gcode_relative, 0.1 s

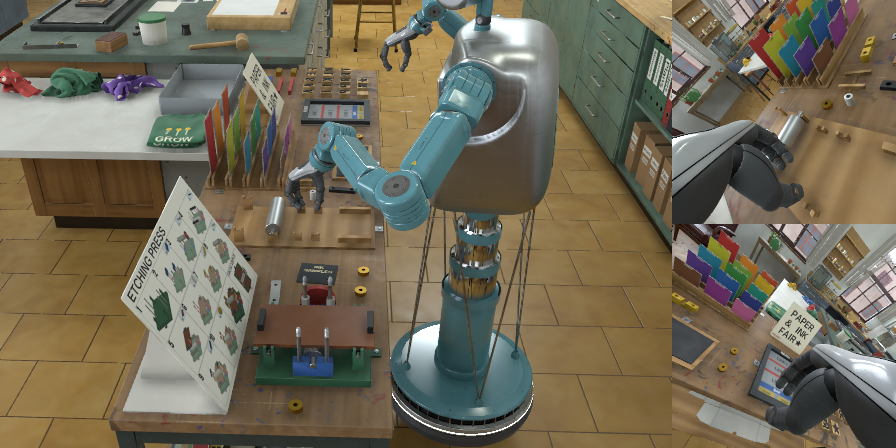R 345 -420 210, 0 0 -100, 100 0 0, 27, tips 14 26 124, 21 68 125, 4 68 125. L 407 279 84, -9 2 -100, -99 14 9, 30, tips 15 -24 124, 24 -69 125, 6 -69 125. Base. Camera -79 1668 949, 24 -81 -53, -96 -29 0

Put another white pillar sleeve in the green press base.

T1 G91 G1 X0.0 Y0.0 Z0.0 A0.0 B0.0 C0.0 S27.4
T2 G91 G1 X8.4 Y-25.7 Z-3.5 A0.0 B0.4 C-1.0 S29.7
